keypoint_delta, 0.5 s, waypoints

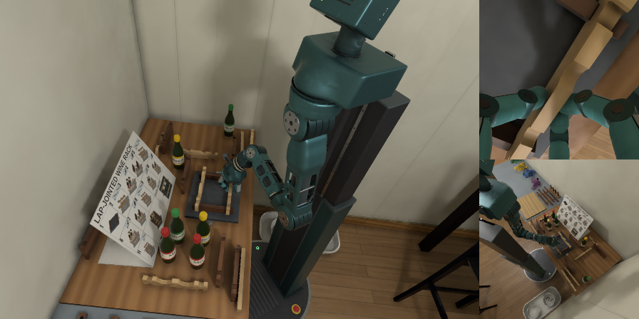R 65 967 778, 1 100 2, 100 -1 -6, 6, tips 0 -21 151, 6 4 148, -5 3 150. Base. Camera 1026, 7 71 70, 100 -10 0

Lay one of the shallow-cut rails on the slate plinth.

R500503500496500500505500500t500499500i501501500m499501500 B500500500
